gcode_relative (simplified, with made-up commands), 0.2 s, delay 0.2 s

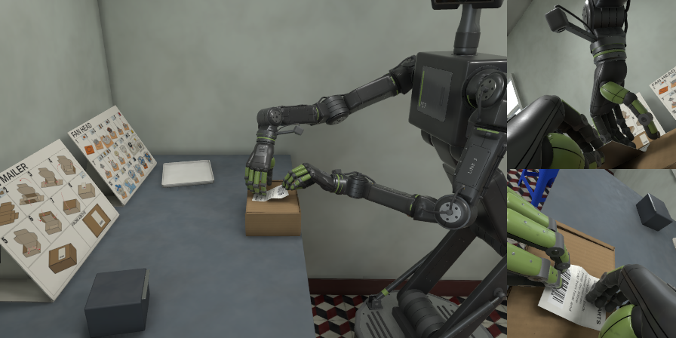R 610 -16 93, -5 -10 -99, 45 88 -11, 49, tips 15 14 124, 21 78 125, 4 79 125, -12 80 122, -27 82 109. L 550 23 112, 91 1 -42, -42 -4 -91, 0, tips 15 -39 125, 21 -52 124, 3 -54 126, -12 -51 121, -27 -51 109. Base. Camera 757 1133 605, -9 -93 -36, -99 10 -2

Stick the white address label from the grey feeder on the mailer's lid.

T1 G91 G1 X-0.3 Y0.3 Z0.2 A0.0 B0.0 C0.0 S55.0
T1 M100 (index) 0.3 1.1 -0.3
T2 G91 G1 X-23.8 Y4.4 Z-0.3 A0.4 B3.3 C-1.9 S24.3
T2 M100 (thumb) 0.5 4.0 -0.3
T2 M100 (index) 0.0 -1.1 0.9
T2 M100 (ring) 0.0 -5.6 1.0
T2 M100 (little) 0.0 1.5 0.1
